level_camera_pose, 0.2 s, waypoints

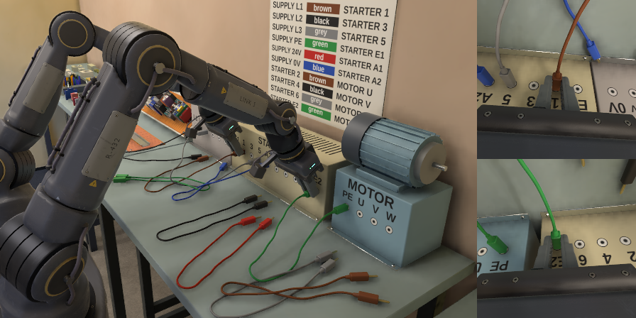R 162 448 879, 42 87 28, -56 0 83, 12. L -6 447 1124, 42 87 27, -55 1 83, 12. Base. Camera 526, 0 39 92, 100 0 0
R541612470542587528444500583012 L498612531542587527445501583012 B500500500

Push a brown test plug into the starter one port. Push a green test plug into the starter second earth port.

R541612470542587528444500583022 L498612531541587527445500583022
